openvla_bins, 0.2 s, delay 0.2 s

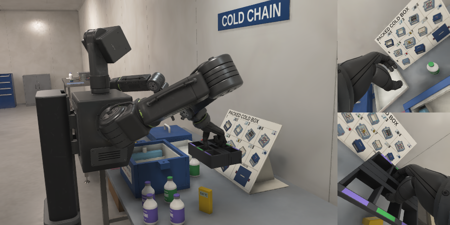R 166 136 1177, 4 98 18, 94 -10 34, 31, tips 11 16 104, 20 60 105, 5 60 105, -8 36 47, -18 35 43. L 44 26 1511, 4 98 18, -94 10 -33, 34, tips 12 -16 104, 20 -62 105, 5 -63 105, -8 -34 55, -18 -33 50. Base. Camera 563, -4 -98 -18

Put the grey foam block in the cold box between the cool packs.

119 126 143 128 128 128 53 128 127 128 128 128 128 128 128 128 128 128 128 128 128 128 128 128 128 128 128 128 107 128 128 128 128 128 128 128 128 128 128 128 128 128 128 128 128 128 128
